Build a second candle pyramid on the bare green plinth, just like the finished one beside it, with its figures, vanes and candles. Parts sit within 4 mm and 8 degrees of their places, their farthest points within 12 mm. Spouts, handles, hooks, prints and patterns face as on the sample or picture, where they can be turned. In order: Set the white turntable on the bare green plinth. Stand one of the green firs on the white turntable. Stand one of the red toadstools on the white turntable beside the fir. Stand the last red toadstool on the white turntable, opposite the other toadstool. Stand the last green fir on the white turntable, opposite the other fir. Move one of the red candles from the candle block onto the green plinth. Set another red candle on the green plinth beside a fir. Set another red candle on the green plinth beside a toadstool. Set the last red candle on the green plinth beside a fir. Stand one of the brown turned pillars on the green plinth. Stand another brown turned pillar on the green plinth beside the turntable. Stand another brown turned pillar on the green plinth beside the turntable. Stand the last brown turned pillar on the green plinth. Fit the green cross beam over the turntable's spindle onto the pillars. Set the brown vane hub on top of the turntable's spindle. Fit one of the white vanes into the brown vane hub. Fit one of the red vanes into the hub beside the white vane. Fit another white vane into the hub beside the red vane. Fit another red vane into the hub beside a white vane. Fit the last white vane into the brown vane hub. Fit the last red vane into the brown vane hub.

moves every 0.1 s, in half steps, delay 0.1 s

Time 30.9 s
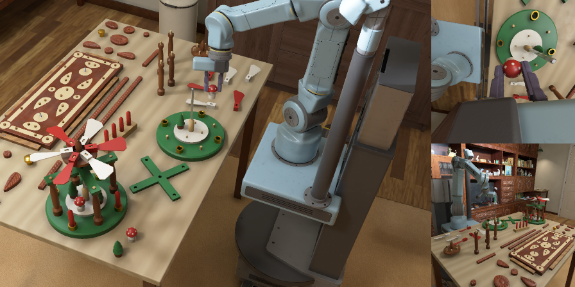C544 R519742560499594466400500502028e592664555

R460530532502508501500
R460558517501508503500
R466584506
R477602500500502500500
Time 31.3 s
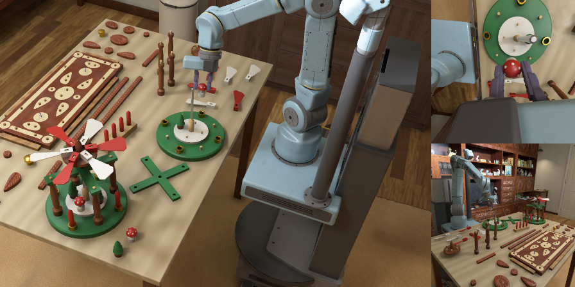C544 R511751566497594467400500508028e584664567

R485598499
R492584499
R496558499e464516546
R501536498
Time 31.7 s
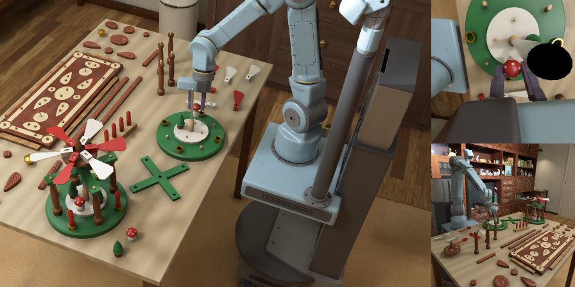C544 R508770566498594466400501508028e570667583

R500518500
R501506498
hold
hold
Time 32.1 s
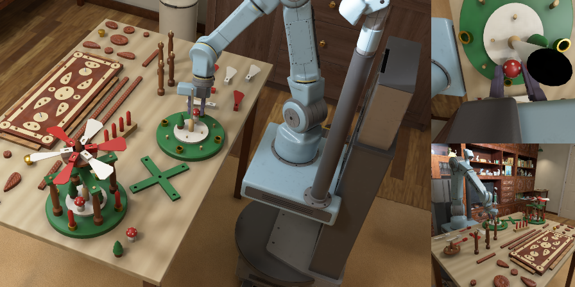C544 R508774566497594467400500508028e567669587

hold
R500502500
R501506498
R501510498
R500510500
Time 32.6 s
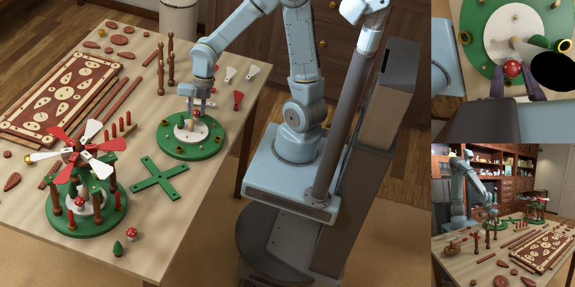C544 R508775566497594467400500508028e567669587

R500510500
R500512500
R500512500
R500512500
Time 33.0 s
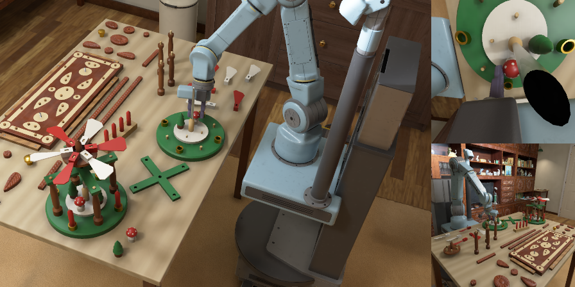C544 R508777566497594467400500508028e565670589

R500512500
hold
R500500500
hold
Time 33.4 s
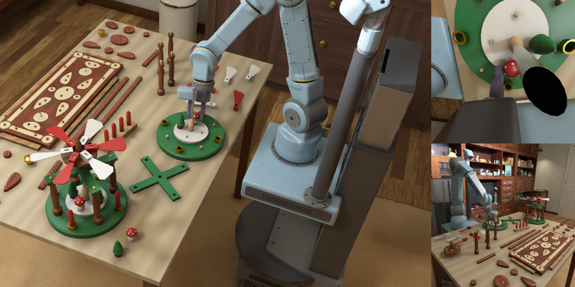C544 R508778566497594466400500508028e564670590

hold
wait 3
R503500499500502500500
R505498498498504499500
hold
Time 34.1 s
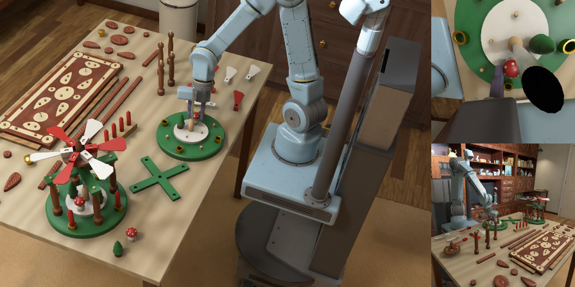C544 R508778566497594467400500509028e564670589

R500500500501500498510
R500500500500500500508
R500500500
R500500500500500500500
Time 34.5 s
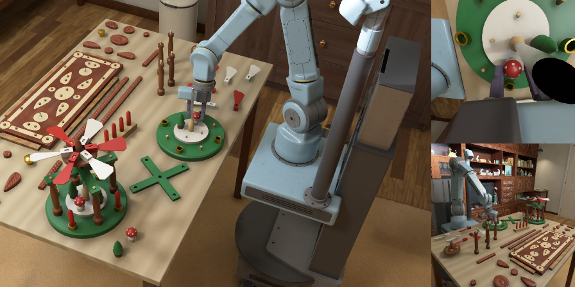C544 R508778566497594466401501510036e565670589

hold
hold
hold
R502488505
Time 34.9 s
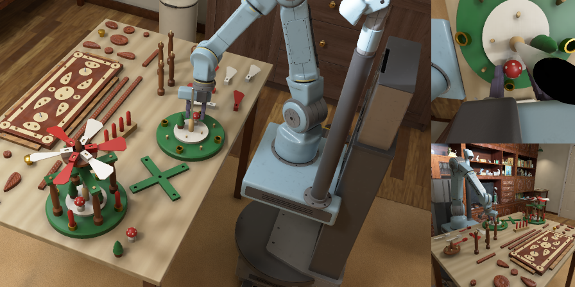C544 R508778566497594466401501510036e565670589

R505474508
R503456514
R492442516500500500507
R470428512
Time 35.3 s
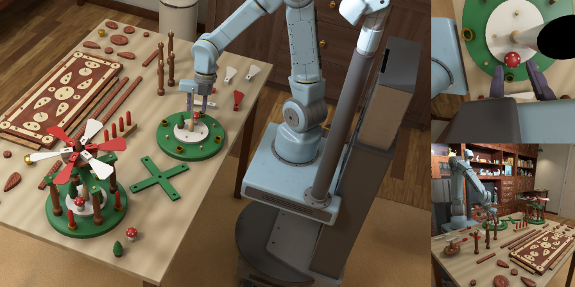C544 R509770568497594466401501510036e569668586

R447422504500502500500
R426422485500510500500
R414428466501516498500
R417438443501524498500
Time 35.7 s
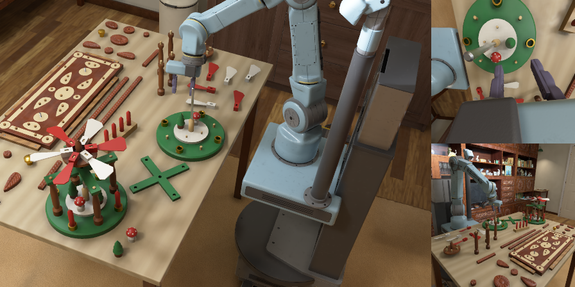C544 R496754567495594467401500515043e571667583

R426448423500532500500
R444458404499538502500
R460468395499542502500
R478476387500544500500
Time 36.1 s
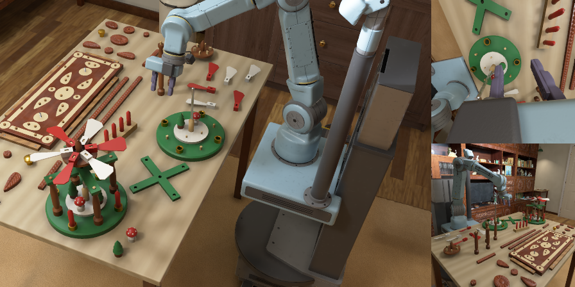C544 R481743549487594469408500539043e564668581

R487482386500544500500
R495488387499544502500
R500494385499544502500
R502500386500544500500
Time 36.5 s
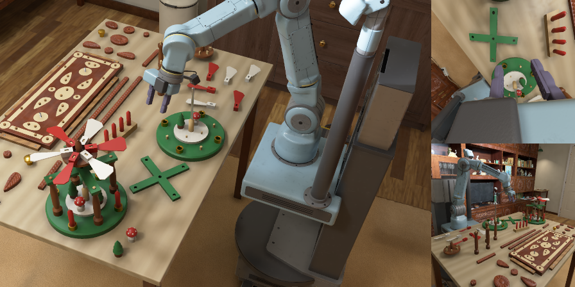C544 R479739525477594475426499567043e562668572

R501506389498542499500
R501508389498542499500
R500512385500544500500
R498520386500544500500
